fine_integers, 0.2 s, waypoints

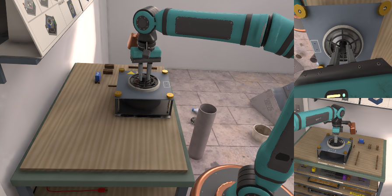R 574 -184 141, 0 0 -100, 95 31 0, 20. Camera 528 585 560, 3 -83 -56, -99 -8 7
57424,-18390,14087,-18458,-25382,16,2029

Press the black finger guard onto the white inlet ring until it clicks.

57433,-18407,13408,-18460,-25389,11,1227
